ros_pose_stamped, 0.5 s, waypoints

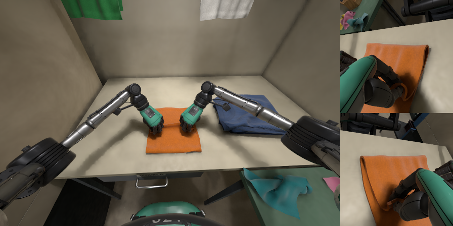R 460 -128 867, 7 0 -100, -66 75 -5, 0, tips 9 44 122, 21 53 125, 4 59 126, -13 55 122, -27 55 110. L 457 60 868, 7 -1 -100, 66 75 4, 0, tips 16 -44 122, 20 -58 126, 4 -57 125, -13 -55 122, -26 -56 109. Base. Head -3 41. Camera 119 -4 1344, 69 -4 -72, -5 -100 0
right_pose: {position: {x: 0.4601, y: -0.1279, z: 0.8669}, orientation: {x: -0.351, y: 0.936, z: -0.011, w: 0.034}}
right_gripper: {position: 0.0000}
right_thumb: {thumb_x: 0.0088, thumb_y: 0.0444, thumb_z: 0.1216}
right_index: {index_x: 0.0206, index_y: 0.0530, index_z: 0.1248}
right_middle: {middle_x: 0.0036, middle_y: 0.0593, middle_z: 0.1263}
right_ring: {ring_x: -0.0127, ring_y: 0.0546, ring_z: 0.1222}
right_little: {little_x: -0.0268, little_y: 0.0554, little_z: 0.1098}
left_pose: {position: {x: 0.4570, y: 0.0604, z: 0.8683}, orientation: {x: 0.355, y: 0.934, z: 0.009, w: 0.037}}
left_gripper: {position: 0.0000}
left_thumb: {thumb_x: 0.0157, thumb_y: -0.0440, thumb_z: 0.1221}
left_index: {index_x: 0.0200, index_y: -0.0584, index_z: 0.1264}
left_middle: {middle_x: 0.0040, middle_y: -0.0566, middle_z: 0.1250}
left_ring: {ring_x: -0.0127, ring_y: -0.0551, ring_z: 0.1220}
left_little: {little_x: -0.0264, little_y: -0.0559, little_z: 0.1089}
base: {forward: 0.0000, left: 0.0000, turn_left: 0.000}
head: {pan: -0.051, tilt: 0.722}

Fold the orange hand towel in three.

right_pose: {position: {x: 0.4653, y: -0.1362, z: 0.8676}, orientation: {x: -0.349, y: 0.936, z: -0.012, w: 0.034}}
right_gripper: {position: 0.0224}
right_thumb: {thumb_x: 0.0153, thumb_y: 0.0285, thumb_z: 0.1247}
right_index: {index_x: 0.0211, index_y: 0.0640, index_z: 0.1255}
right_middle: {middle_x: 0.0038, middle_y: 0.0637, middle_z: 0.1254}
right_ring: {ring_x: -0.0125, ring_y: 0.0649, ring_z: 0.1216}
right_little: {little_x: -0.0279, little_y: 0.0667, little_z: 0.1091}
left_pose: {position: {x: 0.4627, y: 0.0685, z: 0.8685}, orientation: {x: 0.354, y: 0.935, z: 0.010, w: 0.037}}
left_gripper: {position: 0.0223}
left_thumb: {thumb_x: 0.0148, thumb_y: -0.0286, thumb_z: 0.1247}
left_index: {index_x: 0.0209, index_y: -0.0651, index_z: 0.1253}
left_middle: {middle_x: 0.0039, middle_y: -0.0654, middle_z: 0.1252}
left_ring: {ring_x: -0.0127, ring_y: -0.0656, ring_z: 0.1214}
left_little: {little_x: -0.0277, little_y: -0.0677, little_z: 0.1090}
